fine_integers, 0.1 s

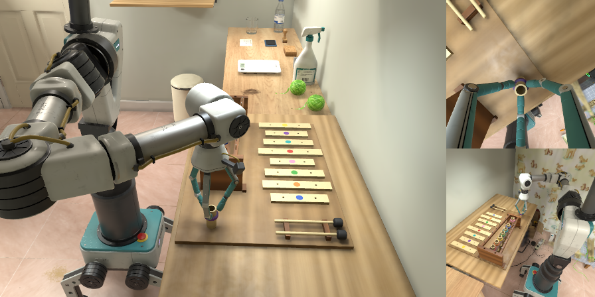R 387 -343 71, 0 0 -100, -93 -37 0, 27, tips 0 -20 199, 17 10 199, -16 10 200. Base. Camera 433 -977 699, -2 82 -57, 100 3 0
38680,-34333,7092,25987,-17638,4,2658,0,-2026,19911,1705,967,19938,-1646,991,19961,0,0,0

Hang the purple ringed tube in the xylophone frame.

38686,-34331,7103,25986,-17639,6,850,0,-1634,19911,1320,778,19939,-1398,780,19961,-9,13,0
